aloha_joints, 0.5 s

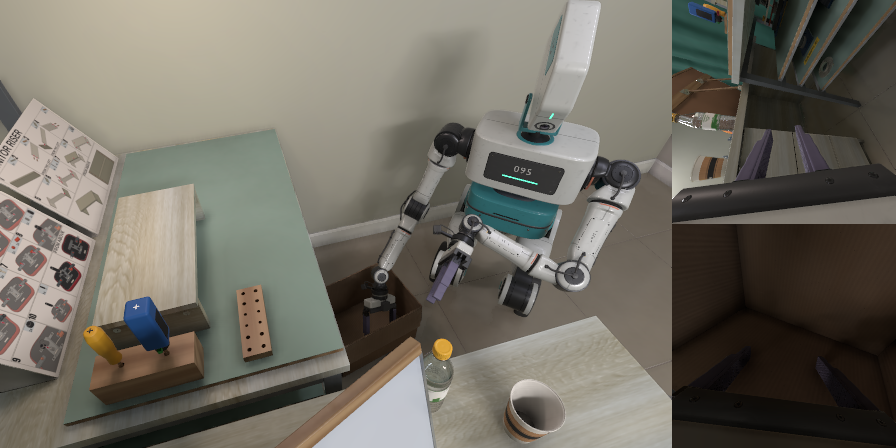R joints 4 13 -1 44 67 -30 -115, 438 -287 133, 52 28 -80, -80 50 -34, 120. L joints 52 -2 -86 101 -20 -97 11, 514 -104 626, 95 -7 -30, -31 -33 -89, 42. Torso joints 25. Base. Camera 1193 -5 1534, -62 -38 -69, -49 87 -4
[0.904, -0.033, -1.503, 1.764, -0.356, -1.686, 0.197, 0.33, 0.072, 0.228, -0.012, 0.773, 1.176, -0.520, -2.015, 0.94, 0.025, 0.000, 0.000, 0.000]

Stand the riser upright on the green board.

[0.904, -0.033, -1.503, 1.764, -0.356, -1.686, 0.197, 0.33, 0.070, 0.231, -0.011, 0.776, 1.178, -0.525, -2.015, 0.94, 0.025, 0.000, 0.000, 0.000]
